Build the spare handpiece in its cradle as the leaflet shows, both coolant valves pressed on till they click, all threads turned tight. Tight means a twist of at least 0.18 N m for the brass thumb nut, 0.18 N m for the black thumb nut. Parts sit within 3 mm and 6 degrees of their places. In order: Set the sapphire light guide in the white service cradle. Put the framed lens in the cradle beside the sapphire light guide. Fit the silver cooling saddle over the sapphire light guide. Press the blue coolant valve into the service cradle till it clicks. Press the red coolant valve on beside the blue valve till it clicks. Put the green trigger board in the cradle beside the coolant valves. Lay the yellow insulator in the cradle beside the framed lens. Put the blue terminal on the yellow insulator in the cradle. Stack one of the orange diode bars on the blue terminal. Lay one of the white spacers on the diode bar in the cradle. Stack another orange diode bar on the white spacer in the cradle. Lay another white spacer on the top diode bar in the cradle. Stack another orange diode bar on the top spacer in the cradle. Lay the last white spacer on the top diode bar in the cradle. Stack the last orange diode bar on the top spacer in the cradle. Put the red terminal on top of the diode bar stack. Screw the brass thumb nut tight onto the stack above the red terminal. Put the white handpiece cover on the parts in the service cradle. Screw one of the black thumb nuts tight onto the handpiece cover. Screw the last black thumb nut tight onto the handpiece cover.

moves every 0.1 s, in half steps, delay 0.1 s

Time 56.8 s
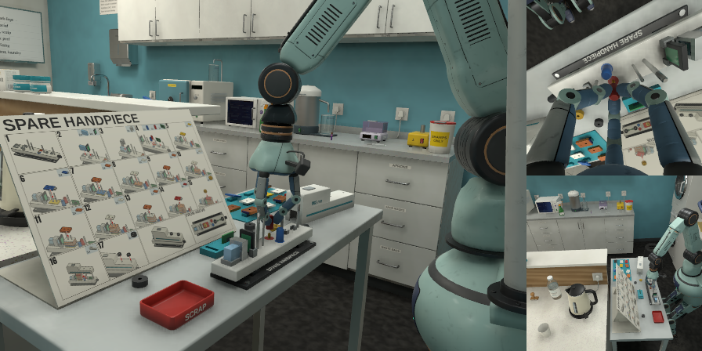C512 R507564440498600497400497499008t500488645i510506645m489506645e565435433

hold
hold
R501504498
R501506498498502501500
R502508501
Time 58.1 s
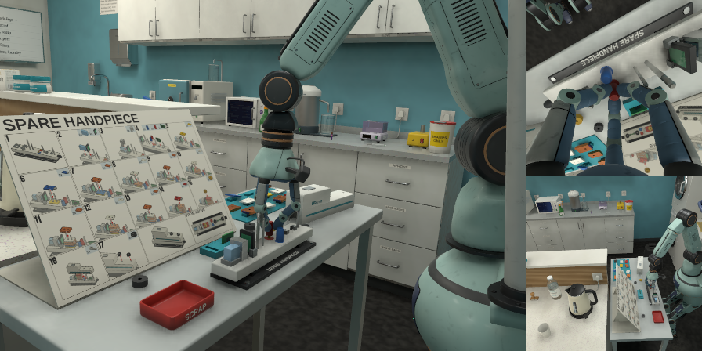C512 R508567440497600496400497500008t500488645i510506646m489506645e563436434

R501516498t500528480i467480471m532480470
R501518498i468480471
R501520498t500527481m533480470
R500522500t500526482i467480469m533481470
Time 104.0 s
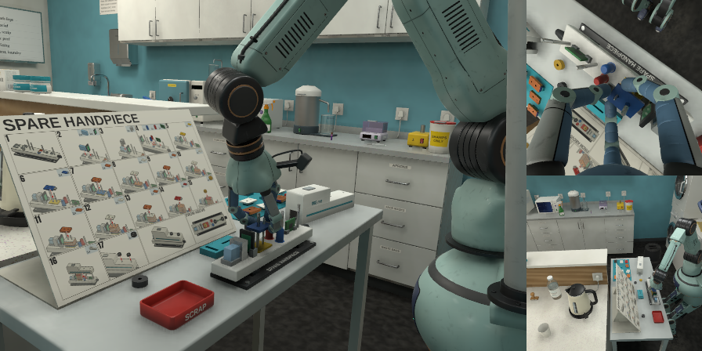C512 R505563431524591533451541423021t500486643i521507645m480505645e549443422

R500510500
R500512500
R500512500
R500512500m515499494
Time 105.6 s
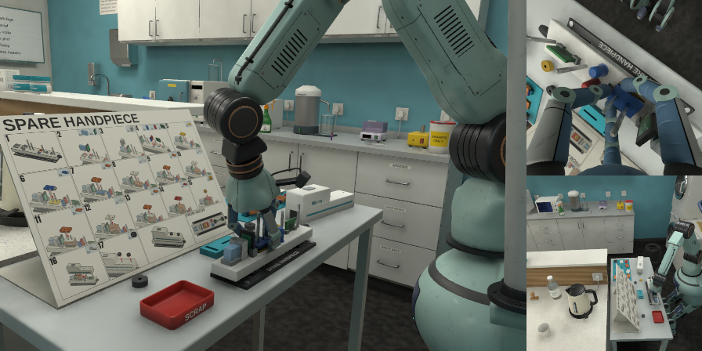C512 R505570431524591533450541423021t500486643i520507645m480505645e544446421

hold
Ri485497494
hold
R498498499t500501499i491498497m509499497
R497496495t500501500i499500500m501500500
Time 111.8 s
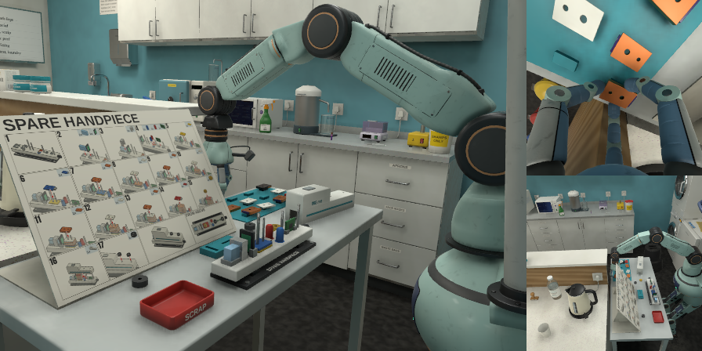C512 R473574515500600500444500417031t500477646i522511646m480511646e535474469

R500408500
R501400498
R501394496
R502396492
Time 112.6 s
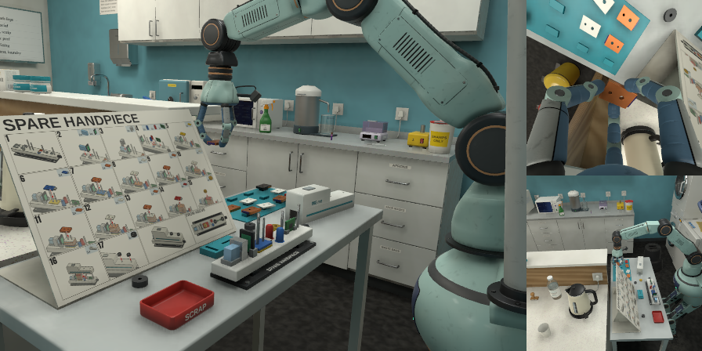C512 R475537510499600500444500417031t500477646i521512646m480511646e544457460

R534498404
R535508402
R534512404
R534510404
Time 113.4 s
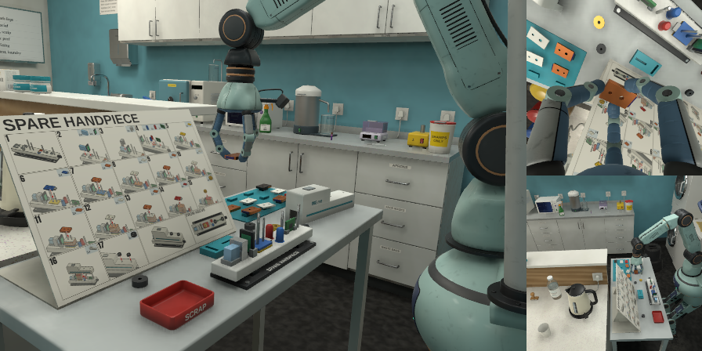C512 R490538465500600499443499418031t500477646i521512646m480511646e562438439

R535510402
R535512402
R534518404499500498500
R531526407
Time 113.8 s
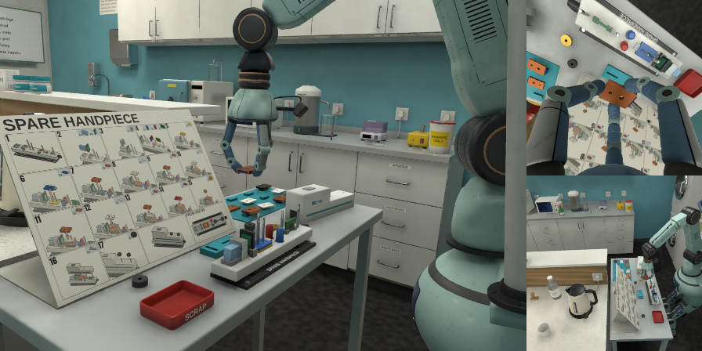C512 R498541444501600499443500418031t500477646i521512646m480511646e570434433

R524540426496500499500
R518550447
R510546472
R503532490
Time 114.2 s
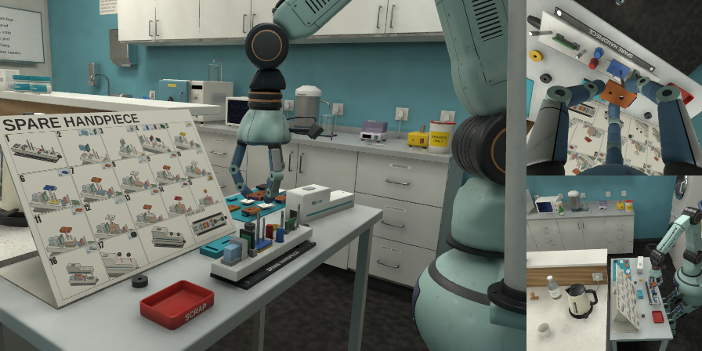C512 R503550429502600498443499418031t500477646i521512646m480511646e571433429

R500516500
hold
hold
hold
R500502500
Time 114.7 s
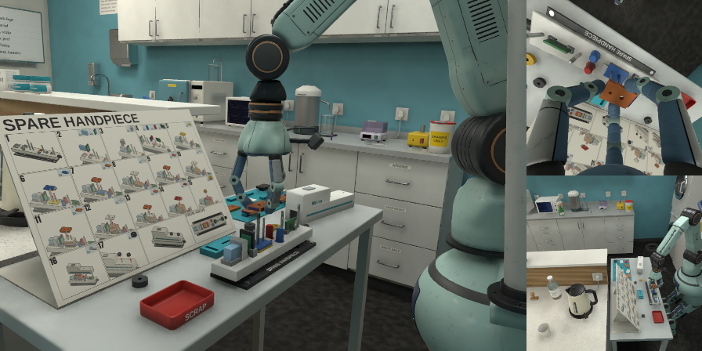C512 R503553429502600498443499418031t500477646i521512646m480511646e568434429

R501506498503498503500
R501508498503498505500
R501506498
R500504500
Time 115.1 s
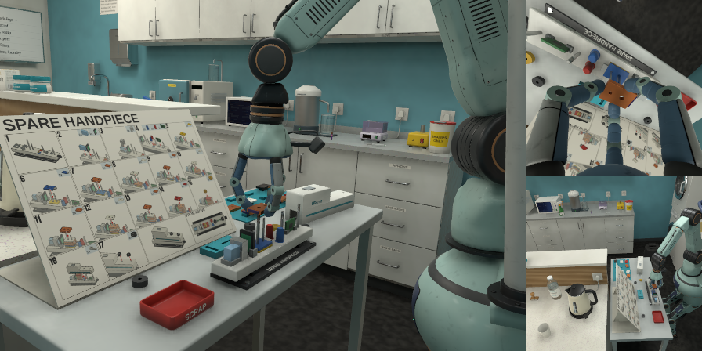C512 R503554429499600499444499417031t500477646i521512646m480511646e568434429

R500504500502500501500
R500504500
R500504500
R499506502
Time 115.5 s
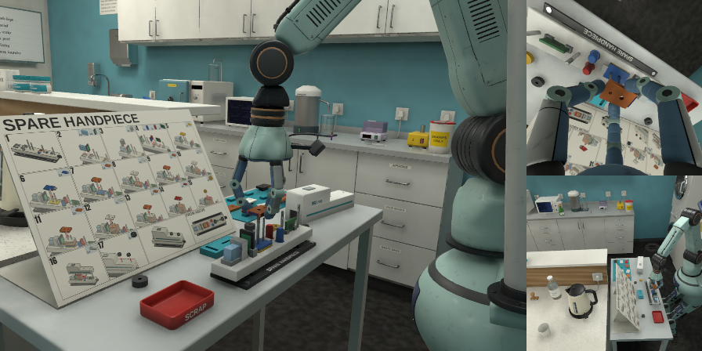C512 R503555429499600500444499417031t500477646i521512646m480511646e568434429

R499508502
R500510500
R500510500
R500510500
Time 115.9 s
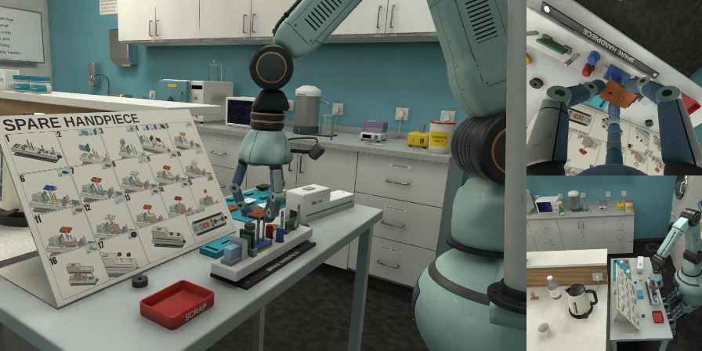C512 R503557429499600500444499417031t500477646i521512646m480511646e567434429

R500508500
R500506500
R500506500
R500508500
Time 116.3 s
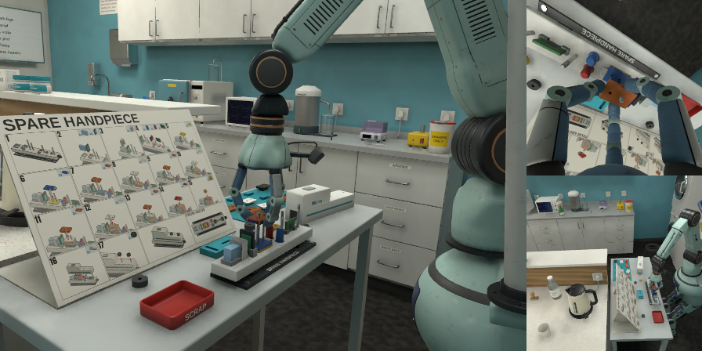C512 R503559429499600500444499417031t500477646i521512646m480511646e565435429

R500510500
R500510500
R500510500
R500510500
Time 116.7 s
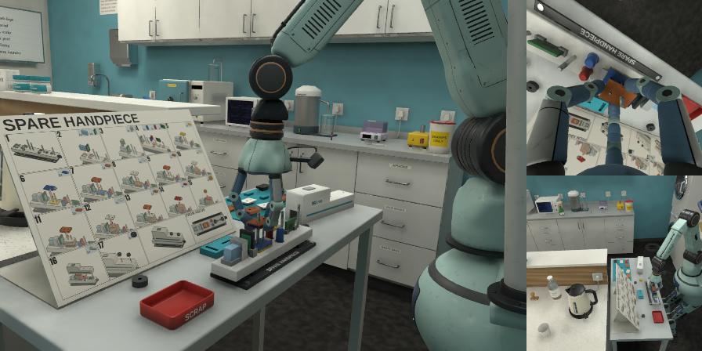C512 R503561429499600500444499417031t500477646i521512646m480511646e564436429

R500510500
R500512500
R500512500
R500510500
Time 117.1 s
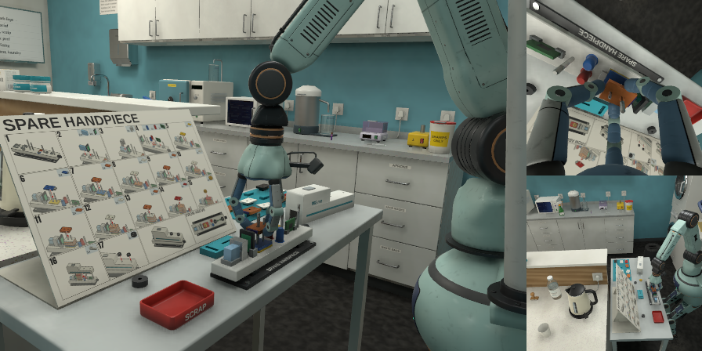C512 R503564429499600500444499417031t500477646i521512646m480511646e562436429

R500510500
R500510500
R500510500
R500510500
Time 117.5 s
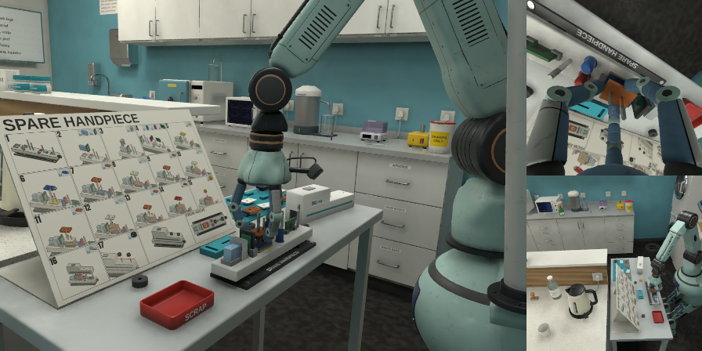C512 R503566429499600500444499417031t500477646i521512646m480511646e560437429

R501510498
R501510498t500503499m510499497
R500510500
hold
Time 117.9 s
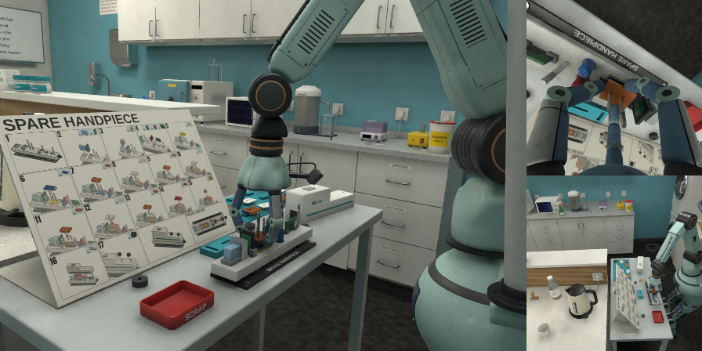C512 R503568429499600500444499417031t500477646i521512646m480512647e559438430

R498502499
R500500500
hold
hold
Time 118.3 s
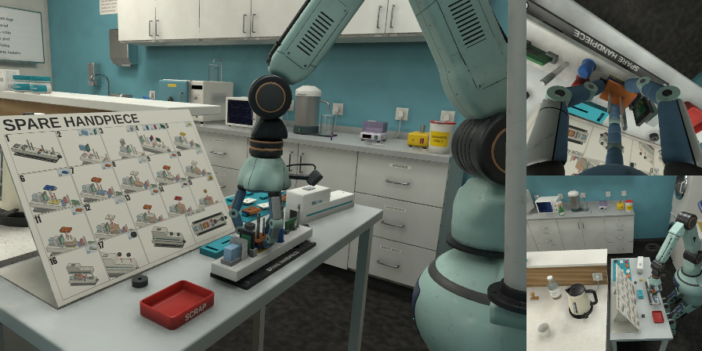C512 R503569429499600500444500417031t500478646i522512646m480512647e558438430

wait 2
Ri490498497m509497497
Rt500502500i493499498m507498498
R499500498t500501500i498499500m502499500
Rt500499500i501500500m499501500
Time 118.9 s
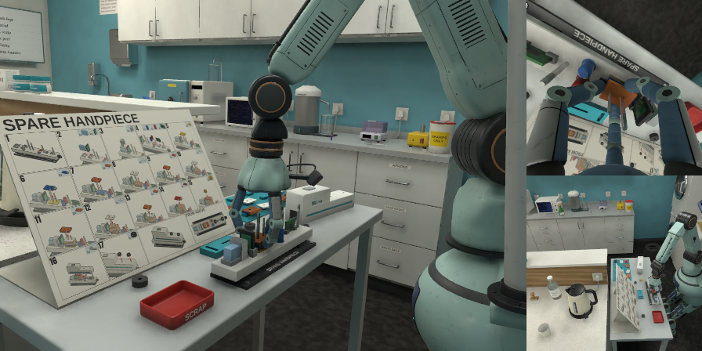C512 R503569429499600500444500417031t500478646i522512646m480512647e558438430

Rt500497500i503501500m498502500
hold
hold
Rt500499500i499500500
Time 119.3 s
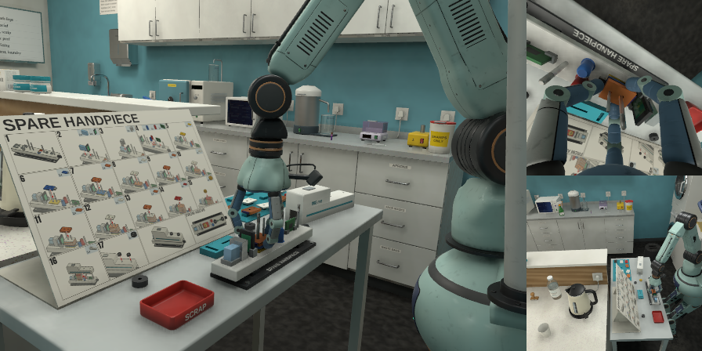C512 R503569429499600500444500417036t500475646i524513646m478513647e558438429

hold
hold
hold
R500490500
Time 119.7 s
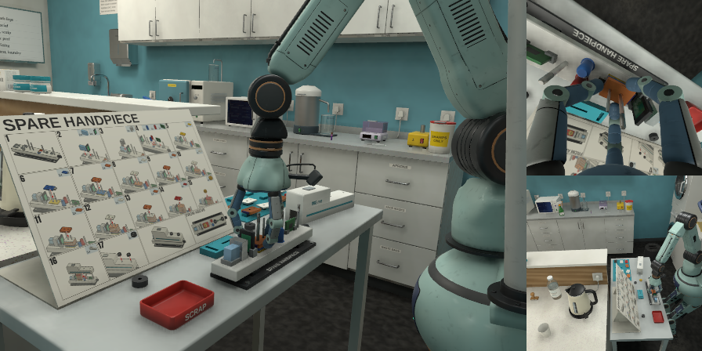C512 R503568429499600500444500417036t500475646i523513646m478514647e558438429

R500476500t500497500i501501500m499501500
R500452500m498501500
R501438502i502501500
R502440509500502500500t500499501i501501500m498500500
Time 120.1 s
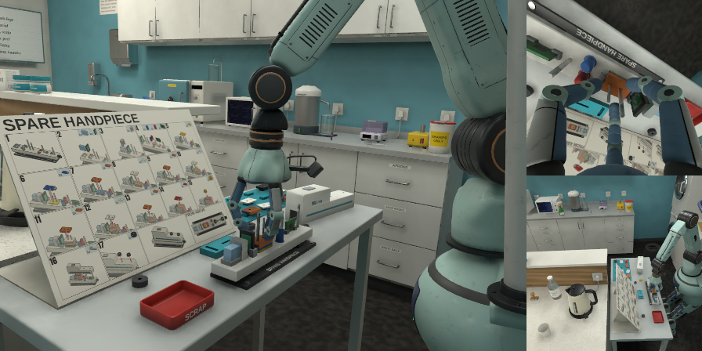C512 R503563429499600500443499417038t500473646i524513646m477514647e562436429

R501456519t500499501i501501500
R501482540500504500500
R503504561500506500500
R503518582500508500500
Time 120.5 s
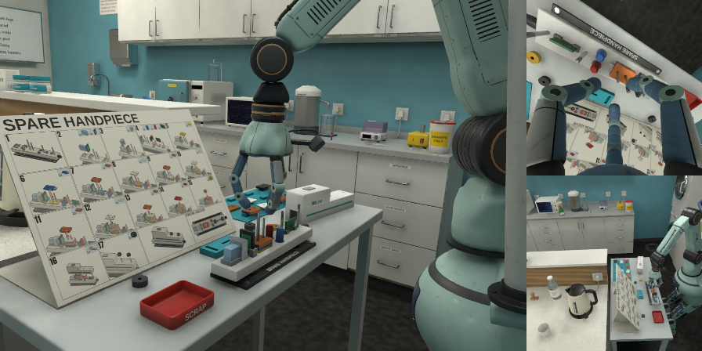C512 R503554432499600500443499418041t500471647i525514647m475514647e569434430

R505524595501508498500
R506526602501508498500
R506524602502508501500
R506524602502508501500
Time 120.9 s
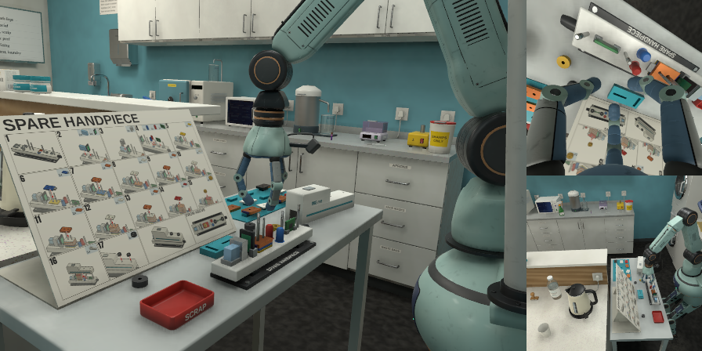C512 R504558453499600499437499422041t500471647i525514647m475514647e565436436

R506524600502510499500
R506524602502510499500
R506524602502510501500
R506524600502508501500
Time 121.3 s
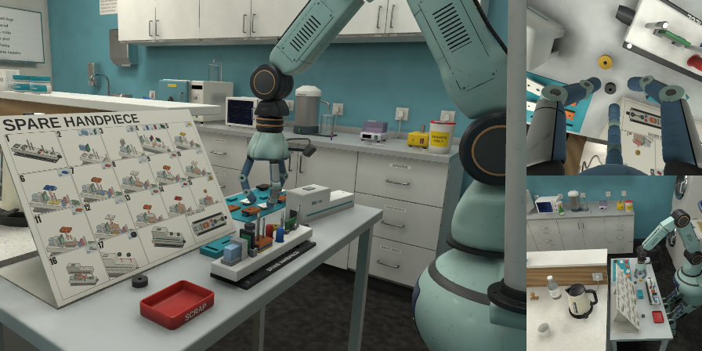C512 R506563472500600499433499426042t500471647i525514647m475514647e560440445

R506524600502508499500
R506526602502510499500
R504524599502510501500
R505522589500508500500
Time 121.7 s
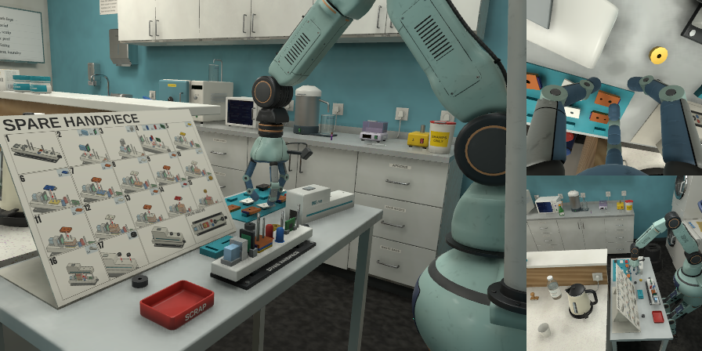C512 R507569497500600500427500431042t500471647i525514647m475514647e556447456

R504518578500506500500
R505514556502504501500
R503508532502504501500
R500504513
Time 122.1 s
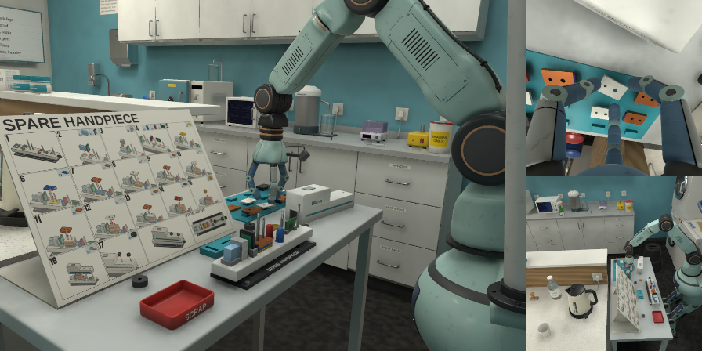C512 R508572512500600499424499435042t500471647i525514647m475514647e553453466

R499500504
hold
R500500500
hold
R499508498
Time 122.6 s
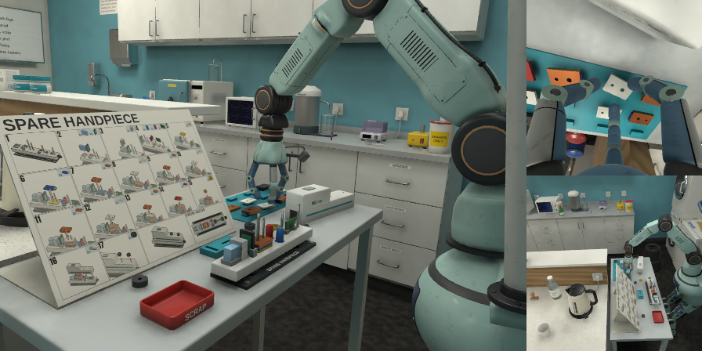C512 R508573515500600500423499436042t500471647i525514647m475514647e553454467

R497514497
R497520497
R497522497
R498516499
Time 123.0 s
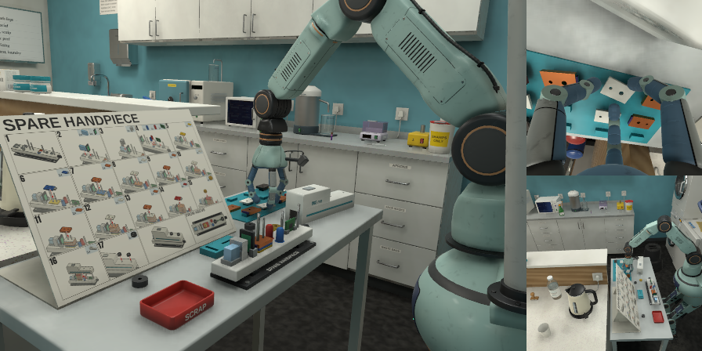C512 R508576515500600500423500436042t500471647i525514647m475514647e552455467

R500508500
hold
R500500500
Rt500505500i496498500m505497500
hold
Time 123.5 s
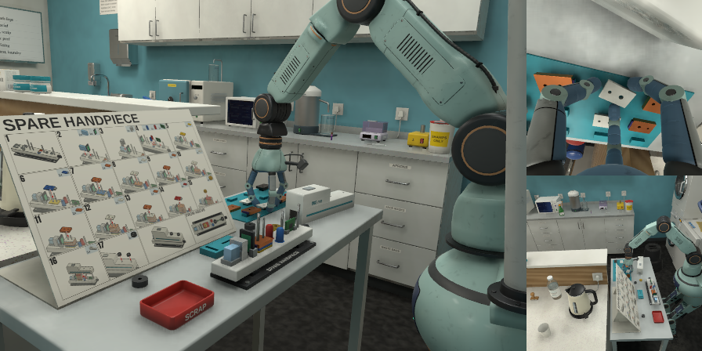C512 R508578514500600500423500436042t500471647i525514647m475514647e551457468

Rt500506500i496498500m505497500
Rt500505500i496498500m504497499
Rt500503499i496498499m505497498
Rt500504498i494497497m507496497
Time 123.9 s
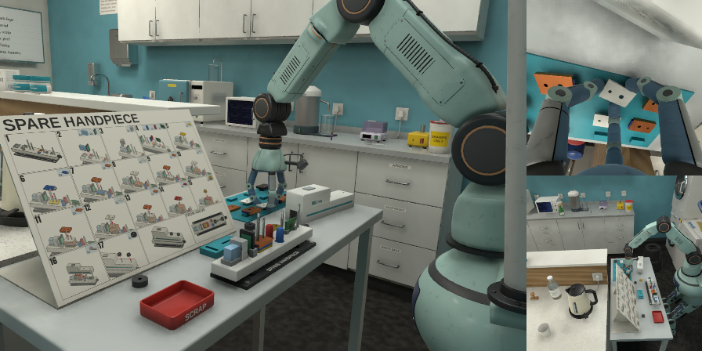C512 R508578515500600500423500436033t500476647i522513647m479512647e551457468

hold
hold
hold
R501488498m507498497
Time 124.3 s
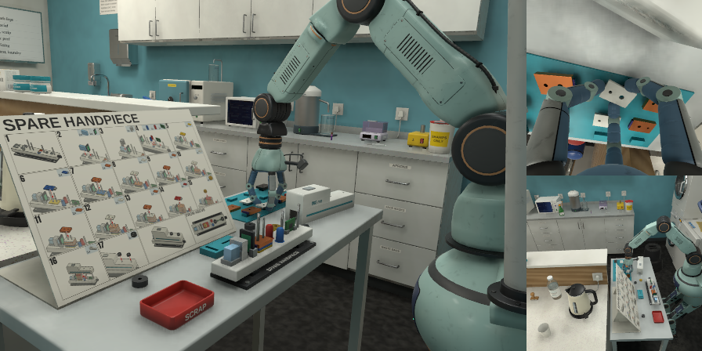C512 R508578515500600500423500436031t500477646i522512646m479511647e551457468

R499474496
R499452481500498500500
R499438462501496498500
R496438434500494500500
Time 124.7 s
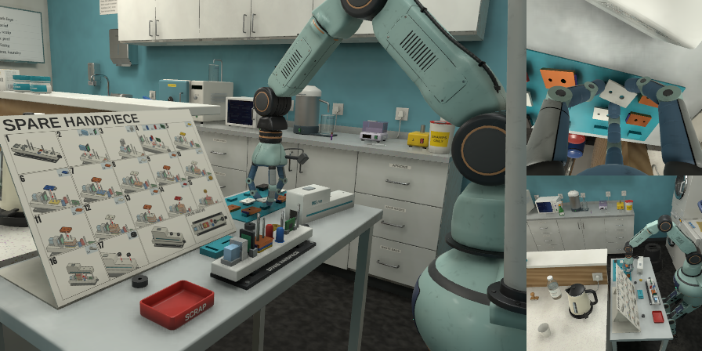C512 R508572513500600500424500435031t500477646i522512646m480512646e553453465

R497452412500492500500
R496468399500490500500
R495480396498490499500
R494484394498490499500
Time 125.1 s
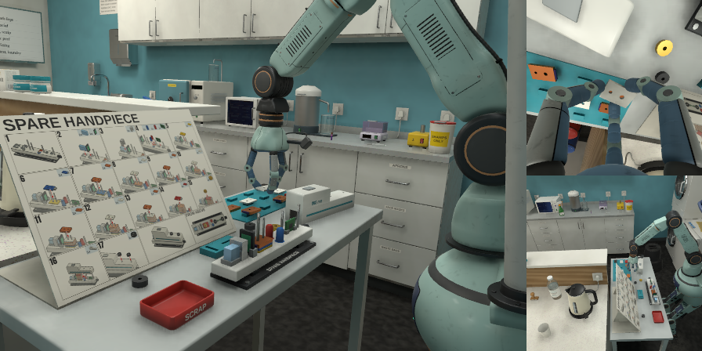C512 R507562495500600501428500431031t500477646i522512646m480512646e559444453

R494484392498490499500
R496482393498490499500
R496482393500490500500
R494484394499490502500
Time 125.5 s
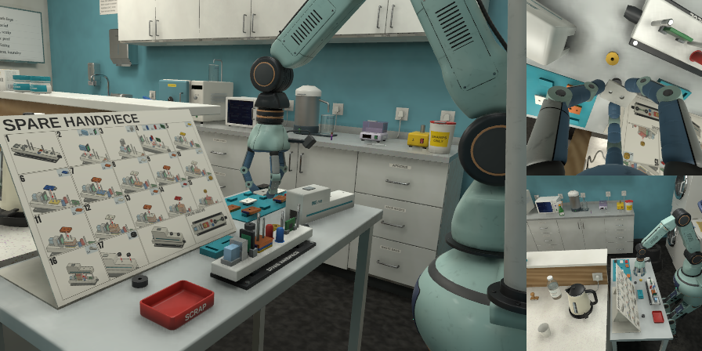C512 R506559475500600500432500426031t500477646i522512646m480512646e564438442

R494484392498490501500
R494484392498490499500i493499498m505498498
R495486394498490499500
R495488403498490501500
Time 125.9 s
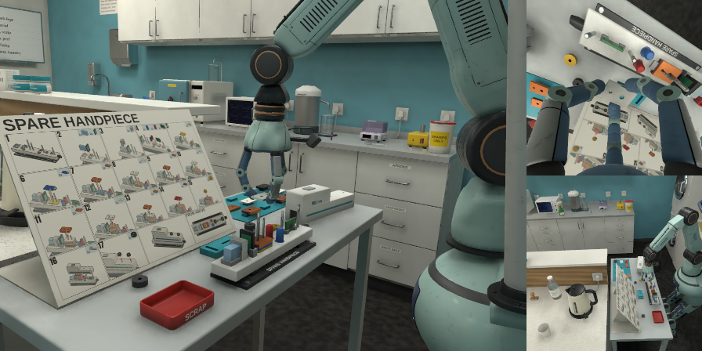C512 R505554449499600501439501421031t500477646i522512646m480512646e568434434

R496492415498492501500
R497498441498496499500
R497504466498498499500
R498506485498498499500
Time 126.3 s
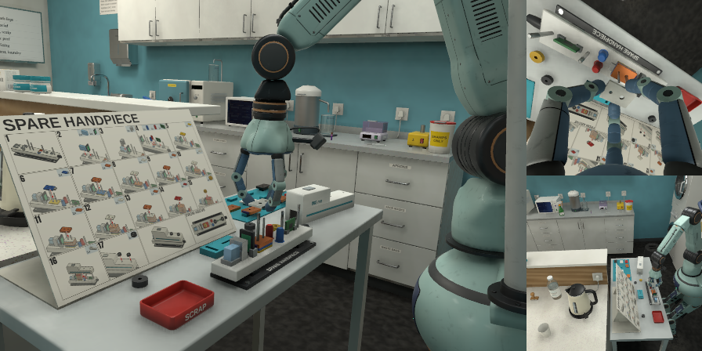C512 R504553431499600501443500418031t500478646i521513646m479512646e570433429

hold
hold
hold
R498502499
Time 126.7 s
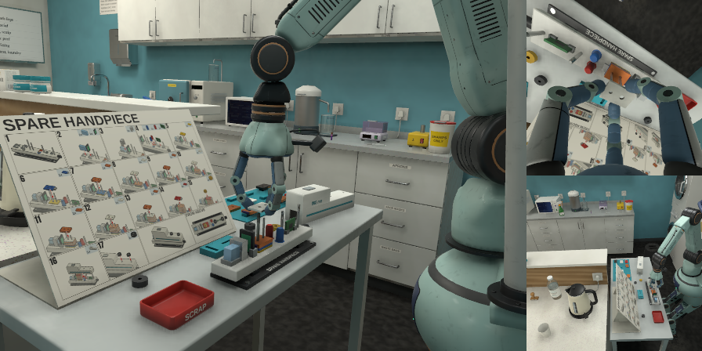C512 R504554429499600500444500417031t500478646i521513646m479512646e569433429

R498506501
R498508501
R500506500498500499500i494497498m507498498
R500506500
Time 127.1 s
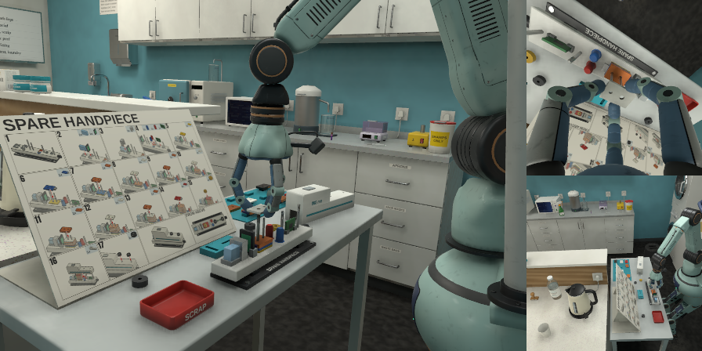C512 R503555429499600500444500417031t500478646i521513646m479512646e568434429

hold
R500504500
R500506500
R500508500
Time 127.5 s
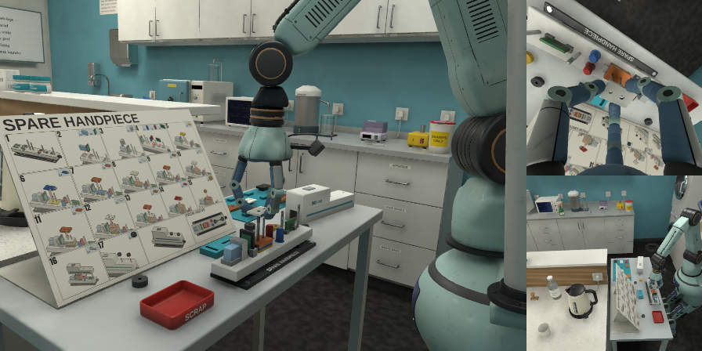C512 R503556429499600499444499417031t500478646i522513646m480512647e568434429

R500508500
R500510500
R500510500
R500510500
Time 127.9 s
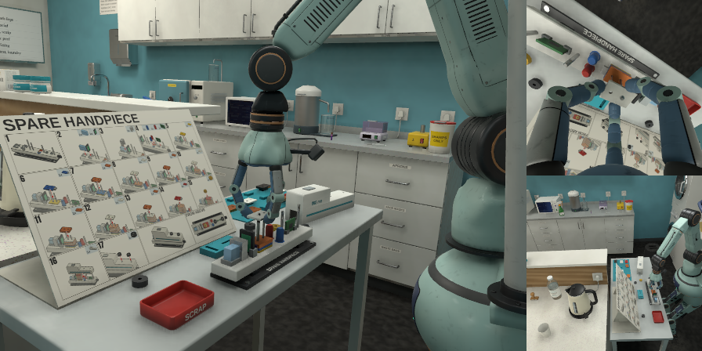C512 R503557429500600499444499417031t500478646i522513646m480512647e566435429

R500508500
R500506500
R500508500
R500510500
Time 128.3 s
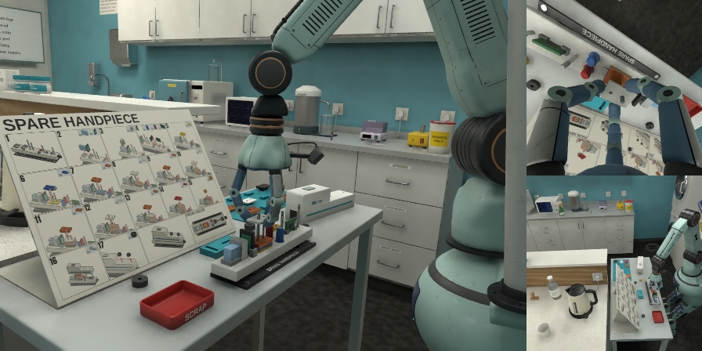C512 R503559429500600499444499417031t500478646i522513646m480512647e565435429

R500510500
R500510500
R500510500
R500512500
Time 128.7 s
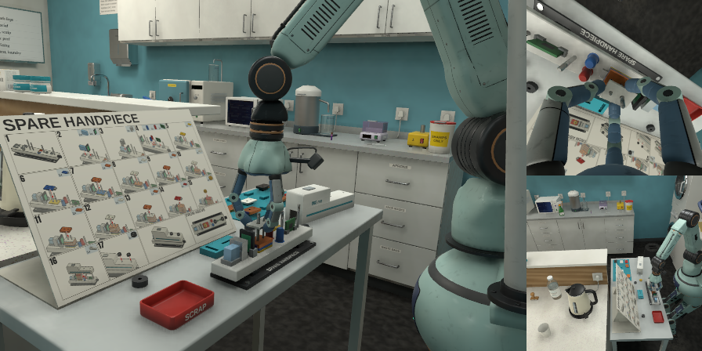C512 R503562429500600499444499417031t500478646i522513646m480512647e563436429

R500512500
R500512500
R500510500
R500510500
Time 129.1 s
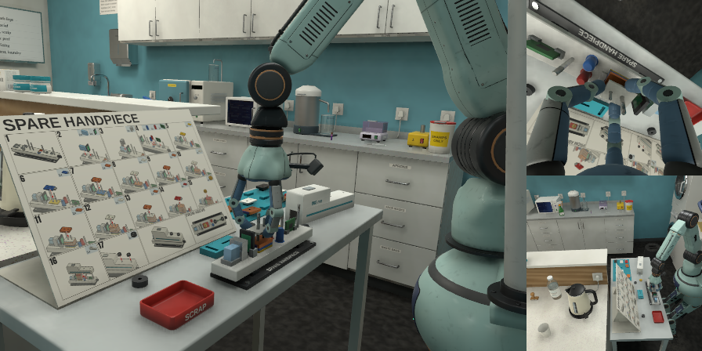C512 R503564429500600499444499417031t500478646i522513646m480512647e562437430

R500512500
R500512500
R500512500
R500510500
